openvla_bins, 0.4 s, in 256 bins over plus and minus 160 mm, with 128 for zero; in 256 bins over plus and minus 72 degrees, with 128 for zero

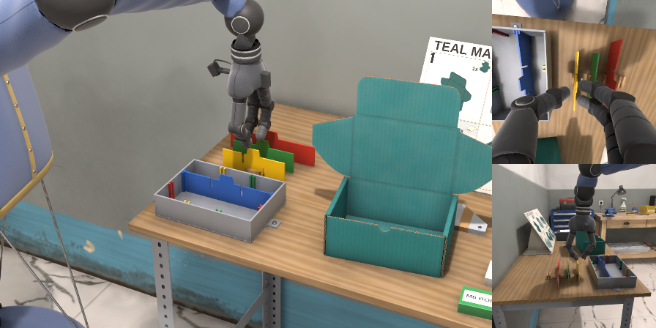R 9 -63 1725, 5 83 55, 46 -51 73, 13, tips 0 -18 176, 15 17 178, -15 17 178. Camera 924, -2 -86 -50

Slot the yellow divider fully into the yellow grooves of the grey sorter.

130 132 137 128 128 128 21 128 128 128 128 128 128 128 128 128
